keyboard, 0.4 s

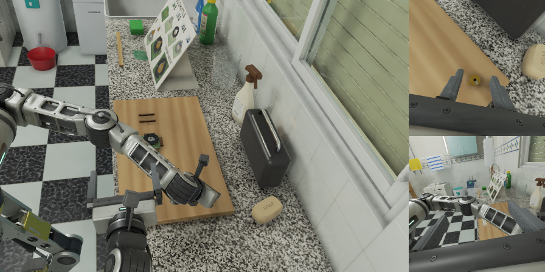R -101 570 442, -19 7 98, 98 -8 20, 110. L 111 837 610, 42 73 54, 78 1 -62, 49. Base. Camera 1798, 8 70 71, 99 -11 0

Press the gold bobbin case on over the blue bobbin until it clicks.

L> d1 f2 w1 i1 l1 x3
